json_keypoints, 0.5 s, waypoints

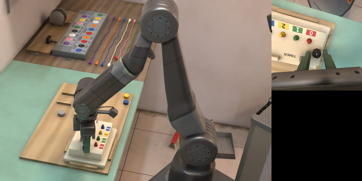R 393 160 83, 0 0 -100, -76 65 0, 33. Base. Camera -423 990 1107, 50 -66 -56, -76 -64 8
{"arm": {"points": [393.6, 159.8, 203.2, 413.7, 142.5, 83.1, 373.1, 177.0, 83.2]}, "base": [0.0, 0.0, 0.000]}

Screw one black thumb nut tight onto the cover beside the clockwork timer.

{"arm": {"points": [393.8, 160.3, 203.3, 417.7, 171.0, 83.2, 369.4, 148.8, 83.4]}, "base": [-0.1, 0.1, 0.000]}
